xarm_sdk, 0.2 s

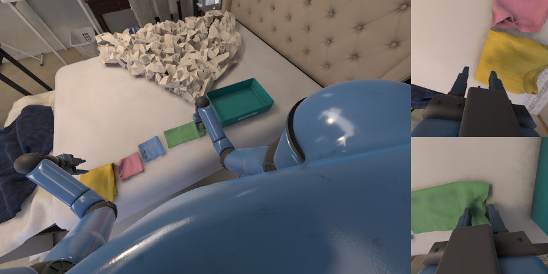R 550 -227 43, 8 4 -100, -8 -100 -5, 41. L 555 446 111, 21 -7 -97, -98 3 -22, 48. Base. Camera 88 -29 809, 42 -22 -88, -45 -89 0
right.set_servo_cartesian([550.1, -227.3, 43.4, -177.2, -4.3, -4.8])
right.set_gripper_position(370)
left.set_servo_cartesian([554.8, 446.2, 110.7, -167.5, -3.6, -92.4])
left.set_gripper_position(432)
base.move(0.0, 0.0, 0.0)

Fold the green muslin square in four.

right.set_servo_cartesian([549.9, -225.3, 30.5, -177.2, -4.2, -4.7])
left.set_servo_cartesian([554.7, 446.3, 110.9, -167.5, -3.6, -92.4])
base.move(0.0, -0.1, 0.0)
